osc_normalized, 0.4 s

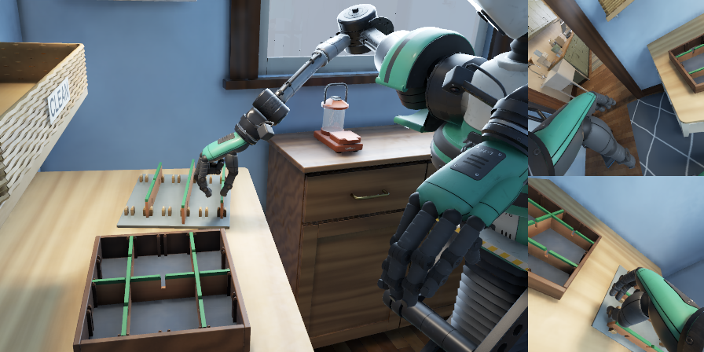R 376 -454 104, 6 -2 -100, 91 -40 6, 18, tips 15 30 124, 23 63 125, 6 63 125, -10 40 66, -21 39 59. L 422 189 292, 0 -1 -100, -100 0 0, 96, tips 15 12 123, 21 -106 124, 4 -106 125, -13 -107 122, -28 -104 102. Camera 800 483 569, -46 -80 -38, -87 49 4

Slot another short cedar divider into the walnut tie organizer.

[-0.277, -0.482, -0.035, 0.010, 0.011, -0.058, 0.64, 0.000, 0.000, 0.000, 0.000, 0.000, 0.000, 0.000, 0.000, 0.000, 0.000, 0.000, 0.000, 0.000, 0.000, 0.000, 0.000, 0.000, 0.000, 0.000, 0.000, 0.000, -1.00, 0.000, 0.000, 0.000, 0.000, 0.000, 0.000, 0.000, 0.000, 0.000, 0.000, 0.000, 0.000, 0.000, 0.000, 0.000]
